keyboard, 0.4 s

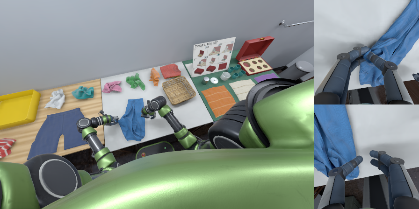R -61 788 276, 0 100 0, 100 0 10, 16, tips 0 -18 145, 12 16 147, -12 16 146. L -323 821 254, 27 93 24, 81 -35 47, 0, tips 0 4 145, 12 -4 147, -12 -4 147. Base. Camera 1658, 0 90 44, 100 0 0

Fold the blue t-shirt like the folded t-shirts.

R> x1 L> a10 f21 i2 e4
